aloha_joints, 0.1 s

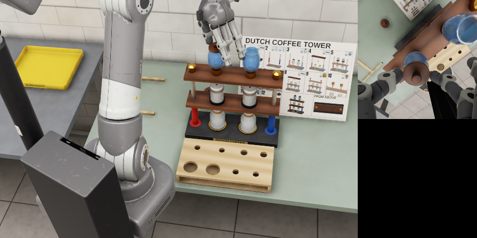R joints -23 24 -23 90 -15 81 89, 616 52 424, -2 -3 -100, -38 -92 4, 47, tips 0 -38 176, 30 95 176, 0 33 178, -30 104 173. Torso joints 834. Base. Camera -469 -607 1451, 53 42 -74, 55 -83 -7
[-0.407, 0.423, -0.393, 1.579, -0.264, 1.408, 1.550, 0.31, 0.000, -0.038, 0.176, 0.030, 0.095, 0.176, 0.000, 0.033, 0.178, -0.030, 0.104, 0.173, 0.834, 0.000, 0.000, 0.000]

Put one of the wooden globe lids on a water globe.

[-0.409, 0.408, -0.397, 1.544, -0.295, 1.470, 1.528, 0.42, 0.000, -0.047, 0.176, 0.030, 0.107, 0.170, 0.000, 0.044, 0.178, -0.030, 0.113, 0.166, 0.834, 0.000, 0.000, 0.000]
